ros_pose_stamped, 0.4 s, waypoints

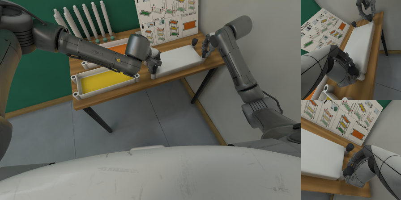R 677 -384 76, -1 0 -100, 100 -3 -1, 26, tips 15 29 134, 26 71 135, 7 71 135, -11 44 63. L 587 -69 76, 0 1 -100, -85 53 0, 26, tips 15 -29 134, 25 -72 135, 6 -70 135, -11 -44 63. Base. Head -6 61. Camera 119 -7 590, 47 -5 -88, -10 -100 0
right_pose: {position: {x: 0.6770, y: -0.3836, z: 0.0759}, orientation: {x: -0.717, y: -0.697, z: 0.003, w: 0.005}}
right_gripper: {position: 0.0261}
right_thumb: {thumb_x: 0.0150, thumb_y: 0.0286, thumb_z: 0.1339}
right_index: {index_x: 0.0256, index_y: 0.0709, index_z: 0.1353}
right_middle: {middle_x: 0.0067, middle_y: 0.0710, middle_z: 0.1349}
right_ring: {ring_x: -0.0106, ring_y: 0.0444, ring_z: 0.0634}
left_pose: {position: {x: 0.5867, y: -0.0694, z: 0.0765}, orientation: {x: -0.487, y: 0.874, z: 0.002, w: 0.003}}
left_gripper: {position: 0.0258}
left_thumb: {thumb_x: 0.0150, thumb_y: -0.0290, thumb_z: 0.1338}
left_index: {index_x: 0.0253, index_y: -0.0716, index_z: 0.1354}
left_middle: {middle_x: 0.0064, middle_y: -0.0704, middle_z: 0.1350}
left_ring: {ring_x: -0.0107, ring_y: -0.0445, ring_z: 0.0628}
base: {forward: 0.0000, left: 0.0000, turn_left: 0.000}
head: {pan: -0.099, tilt: 1.070}

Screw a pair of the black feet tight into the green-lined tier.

right_pose: {position: {x: 0.6776, y: -0.3825, z: 0.0749}, orientation: {x: -0.919, y: -0.395, z: 0.005, w: 0.002}}
right_gripper: {position: 0.0115}
right_thumb: {thumb_x: 0.0165, thumb_y: 0.0472, thumb_z: 0.1289}
right_index: {index_x: 0.0238, index_y: 0.0604, index_z: 0.1323}
right_middle: {middle_x: 0.0064, middle_y: 0.0619, middle_z: 0.1316}
right_ring: {ring_x: -0.0106, ring_y: 0.0455, ring_z: 0.0604}
left_pose: {position: {x: 0.5863, y: -0.0692, z: 0.0750}, orientation: {x: -0.142, y: 0.990, z: 0.000, w: -0.003}}
left_gripper: {position: 0.0109}
left_thumb: {thumb_x: 0.0161, thumb_y: -0.0476, thumb_z: 0.1287}
left_index: {index_x: 0.0237, index_y: -0.0605, index_z: 0.1323}
left_middle: {middle_x: 0.0063, middle_y: -0.0620, middle_z: 0.1323}
left_ring: {ring_x: -0.0107, ring_y: -0.0452, ring_z: 0.0607}
base: {forward: 0.0002, left: -0.0002, turn_left: 0.000}
